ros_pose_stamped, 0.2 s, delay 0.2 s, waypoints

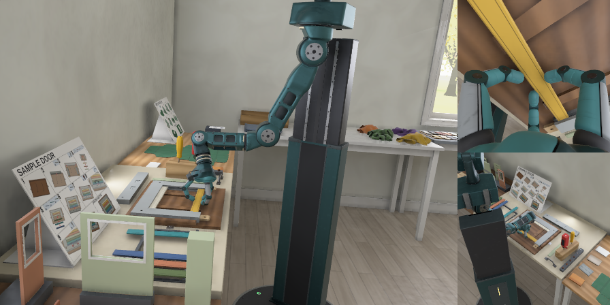R 313 -302 817, 5 -7 -100, -50 -86 3, 37, tips 0 -27 136, 24 14 136, -22 13 136. Base. Camera 1495 523 1379, -83 -50 -24, -53 85 7
pose: {position: {x: 0.3130, y: -0.3017, z: 0.8173}, orientation: {x: 0.965, y: -0.260, z: 0.034, w: 0.025}}
gripper: {position: 0.0370}
thumb: {thumb_x: 0.0000, thumb_y: -0.0267, thumb_z: 0.1357}
index: {index_x: 0.0241, index_y: 0.0139, index_z: 0.1359}
middle: {middle_x: -0.0223, middle_y: 0.0129, middle_z: 0.1359}
base: {forward: 0.0000, left: 0.0000, turn_left: 0.000}

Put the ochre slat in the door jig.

pose: {position: {x: 0.3288, y: -0.3272, z: 0.8173}, orientation: {x: 0.965, y: -0.259, z: 0.034, w: 0.026}}
gripper: {position: 0.0436}
thumb: {thumb_x: 0.0000, thumb_y: -0.0297, thumb_z: 0.1357}
index: {index_x: 0.0275, index_y: 0.0161, index_z: 0.1359}
middle: {middle_x: -0.0258, middle_y: 0.0152, middle_z: 0.1359}
